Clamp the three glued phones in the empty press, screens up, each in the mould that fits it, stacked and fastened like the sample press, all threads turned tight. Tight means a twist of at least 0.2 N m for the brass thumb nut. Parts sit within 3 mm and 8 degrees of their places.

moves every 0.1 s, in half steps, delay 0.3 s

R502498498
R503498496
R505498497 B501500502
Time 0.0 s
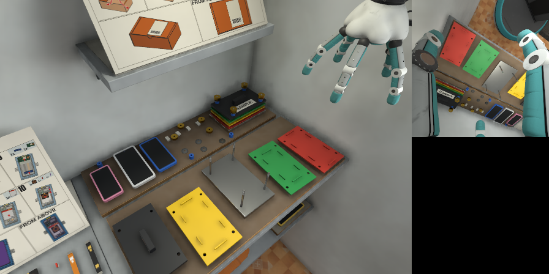C544 R579567370500600500403500476158t500410647i585472647m553573647r447573647l415472647e583470274

R509498495500502500500 B502499504
R513500494500504500500 B502498507
R515500492500504500500 B503498509
R520498491500504500500 B504498510
R522498490500504500500 B504497512
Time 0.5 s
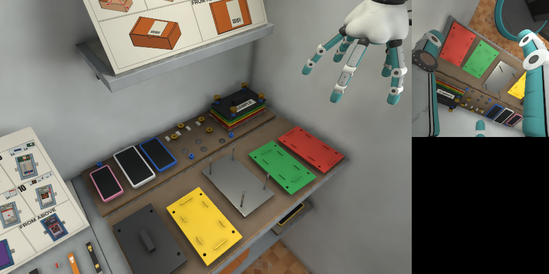C544 R579567369500600500403500477158t500410647i585472647m553573647r447573647l415472647e583470274

R522498488500506500500 B505496514
R525498486500506500500 B506496516
R529498487500508500500 B506496517
R529500488500508500500 B506496519
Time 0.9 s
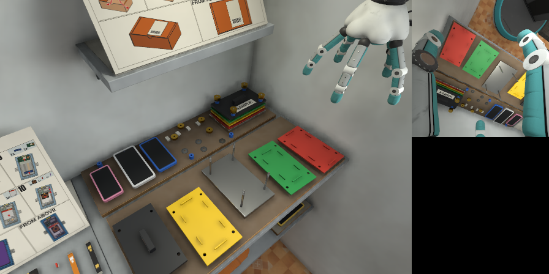C544 R579567369500600500403500476158t500410647i585472647m553573647r447573647l415472647e584470274

R532500485500508500500 B507496520
R535498484500508500500 B508495521
R535498484500508500500 B508495522
R536500483500510500500 B508495523
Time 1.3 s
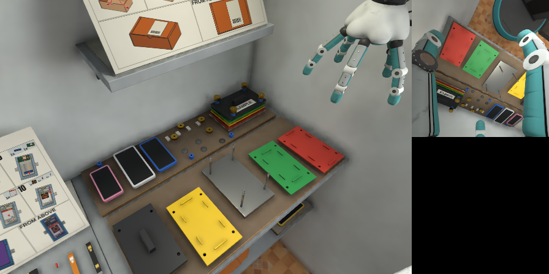C544 R579567369500600500403500477158t500410647i585472647m553573647r447573647l415472647e584469274

R537498482500510500500 B508495524
R537498482500510500500 B508494524
R537500483500510500500 B509494524
R538498484501508498500 B509494524
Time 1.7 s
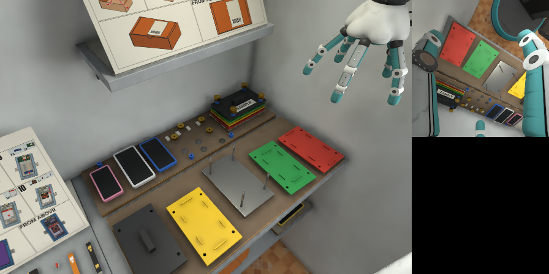C544 R579567369499600500403499477158t500410647i585472647m553573647r447573647l415472647e584468274

R537498482501508498500 B508495523
R535500482500510500500 B508495523
R536498482500510500500 B508495523
R535500485498508499500 B508495522
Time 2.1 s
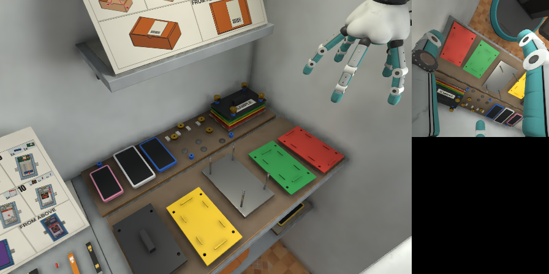C544 R579567370500600500403500476158t500410647i585472647m553573647r447573647l415472647e584468275

R533498485498508499500 B508495521
R531498486500508500500 B507495520
R529500487500508500500 B506496519
R527500487500508500500 B506496517
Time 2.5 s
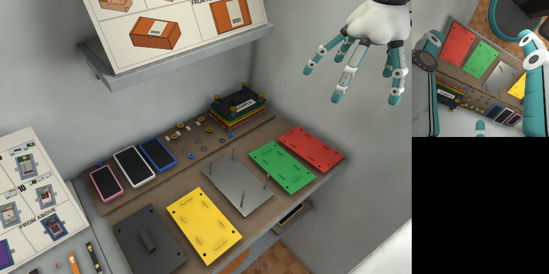C544 R579567369500600500403500477158t500410647i585472647m553573647r447573647l415472647e584468275

R524498488500506500500 B506496516
R521498491500504500500 B505497514
R518500492500504500500 B504497512
R517500491501504498500 B504498510
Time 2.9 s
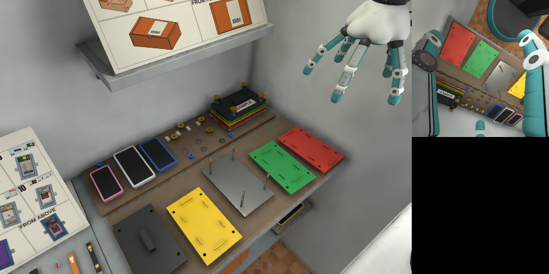C544 R579567369499600500403499477158t500410647i585472647m553573647r447573647l415472647e583468275

R516498493501504498500 B503498508
R509498496 B502499506
R507498497 B501499504
hold
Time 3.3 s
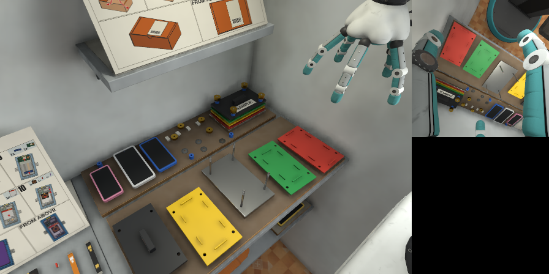C544 R579567370500600500403500477158t500410647i585472647m553573647r447573647l415472647e583468275

hold
hold
Ri503499499l497499499
Ri511497495l489497495
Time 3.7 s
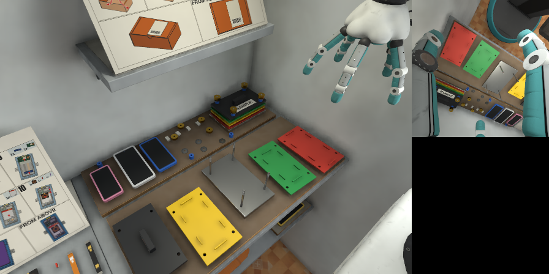C544 R579567369500600500403500476158t500410647i585472647m553573647r447573647l415472647e583468275

Ri514496493l486496493
Ri521493486l479493486
Ri517494488l483494488
Ri512496490l488496490
Ri507498494l493498494
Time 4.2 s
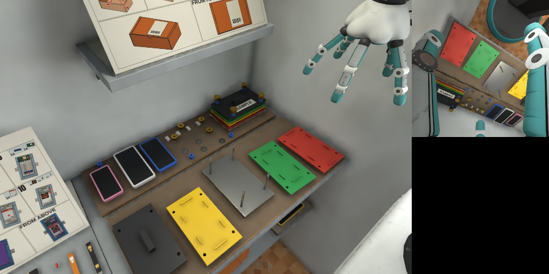C544 R579567369500600500403500476158t500410647i597469642m553573647r447573647l403469642e583468275

hold
Rt500501500
R490498494500498500500t500504500i502499498m498497500r502497500l498499498
R475496487t500507500m496494500r504494500
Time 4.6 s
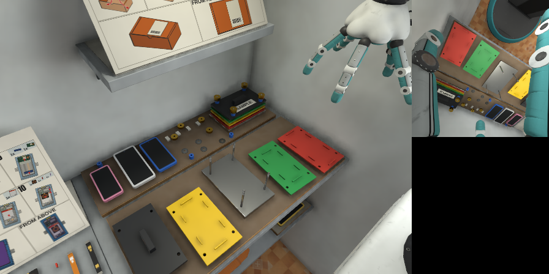C544 R579567369500600500403500476158t500410647i610464632m553573647r447573647l390464632e583468275

R467496485500496500500t500510500m494492500r506492500
R469496486t500510500m494491500r506491500
R471496487500496500500t500508500m494491500r506491500
R471496487500496500500t500506500m494491500r506491500
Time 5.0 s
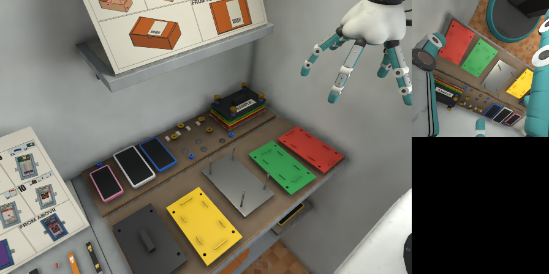C544 R575567368500600501403500475152t500416647i613463629m550568647r450568647l387463629e583468273

R471496487499496502500t500505500m493491500r507491500
R471496487499496502500t500506500m493491500r507491500
R471496487500496500500t500507500m493491500r507491500
R472496485500496500500t500508500m494491500r506491500
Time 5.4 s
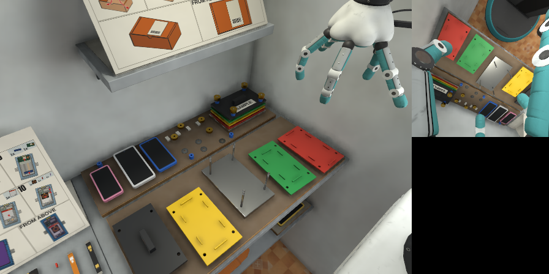C544 R568566364500600500404501472125t500427647i613463629m541556647r459556647l387463629e583468270

R472496485499496502500t500508500m493491500r507491500
R471496487499496502500t500508500m494492500r506492500
R469496486t500508500m497496500r503496500
R469496486500496500500t500508500m498497500r502497500
